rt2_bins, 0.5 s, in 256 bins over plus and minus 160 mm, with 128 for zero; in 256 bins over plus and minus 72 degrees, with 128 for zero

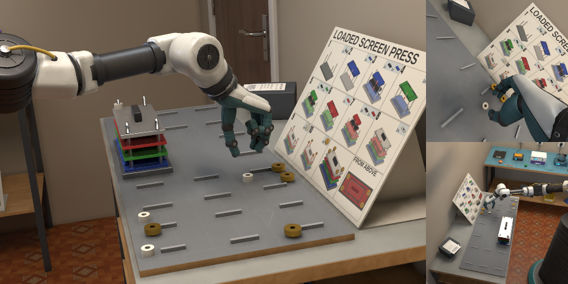R 459 -644 943, 0 1 -100, 94 -34 0, 33, tips 14 23 124, 24 71 126, 7 71 125, -10 40 66, -22 39 60. Base. Camera -453 -1275 1327, 75 58 -32, 60 -80 -7

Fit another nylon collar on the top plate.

0 128 129 115 128 128 128 166 128 128 128 128 128 128 128 128 128 128 128 128 128 128 128 128 128 128
